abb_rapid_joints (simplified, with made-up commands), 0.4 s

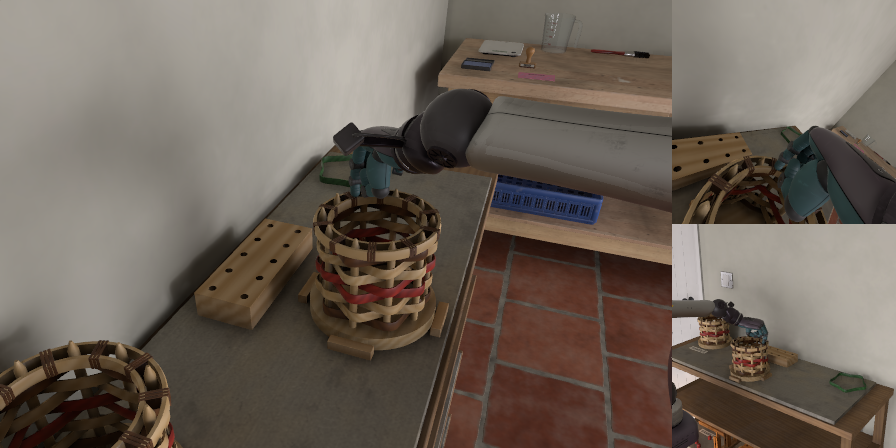R joints -73 50 -88 99 14 34 53, 595 5 174, 29 -19 -94, 56 -76 32, 0, tips 21 44 80, 21 56 126, 6 44 75, -12 54 120, -22 39 60. Torso joints 581. Base. Camera 390 637 525, 31 -80 -52, -93 -36 1
MoveAbsJ [-72.9,49.6,-88.4,99.2,14.2,34.2,52.6], v10, fine, tool0;
g_MoveTo 0.0;
Set_thumb [21.3,44.0,80.3];
Set_index [21.0,55.5,125.6];
Set_middle [5.9,43.8,74.6];
Set_ring [-11.8,54.3,120.3];
Set_little [-22.4,38.8,59.8];
Set_torso [581.5];
Set_base [0.0,0.0,0.0];

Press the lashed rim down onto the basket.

MoveAbsJ [-72.5,50.5,-87.7,99.4,14.3,34.0,52.6], v20, fine, tool0;
Set_thumb [21.3,44.1,80.3];
Set_index [21.0,55.4,125.6];
Set_middle [6.6,43.0,74.3];
Set_ring [-11.9,45.0,118.5];
Set_little [-22.2,39.0,60.1];
